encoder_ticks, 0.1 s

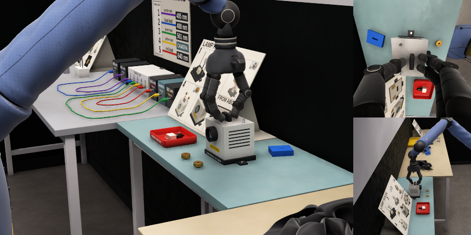R joints 133 10 -121 92 -67 41 -15, 767 48 130, 1 0 -100, -100 -8 -1, 25, tips 0 -25 176, 15 23 178, -15 23 178. Torso joints 449. Base. Camera 170 -1401 525, 29 92 -25, 95 -31 -3
3561,2158,677,3100,1291,2510,1879,25,0,-25,176,15,23,178,-15,23,178,449,0,0,2048

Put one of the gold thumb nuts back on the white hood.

3563,2158,678,3099,1290,2512,1878,25,0,-25,176,15,23,178,-15,23,178,449,0,0,2048
